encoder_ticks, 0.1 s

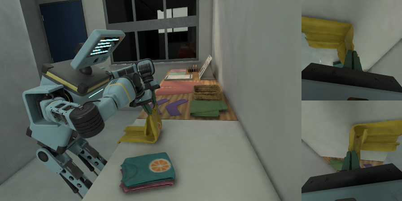R joints 121 35 -76 116 -96 80 -13, 493 -54 184, 28 35 -90, -95 -2 -30, 3. L joints 133 42 -88 117 -88 71 -17, 492 88 189, 27 -35 -90, 95 -3 30, 3. Torso joints 357. Base. Camera 724 -956 556, -22 92 -31, 97 21 -7
3430,2445,1181,3363,955,2953,1901,3,3559,2522,1044,3384,1042,2854,1855,3,357,0,0,2048

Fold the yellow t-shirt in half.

3429,2454,1176,3413,923,2950,1933,1,3558,2538,1043,3434,1013,2846,1888,2,357,0,0,2048
